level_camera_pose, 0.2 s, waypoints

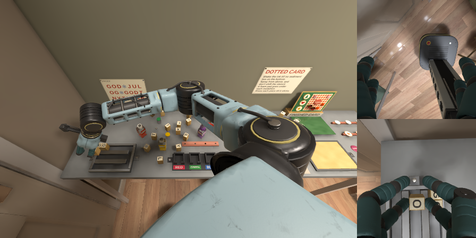R -361 502 268, -49 87 1, 2 0 100, 16, tips 19 -16 131, 19 16 131, -19 19 132, -19 -17 132. L -344 299 -101, 0 100 0, 70 0 71, 112, tips 19 66 131, 19 -66 131, -19 -66 131, -19 66 131. Base. Head -46 50. Camera 595, 0 77 64, 100 0 0
R410626317451587501502500600016t500500500i500500500m500500500r500500500 L414575225500600500570500571112t500500500i500500500m500500500r500500500 B500500500 E500500

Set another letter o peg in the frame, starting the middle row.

R410630316451587500500500600016i500501500m500492498r500505498
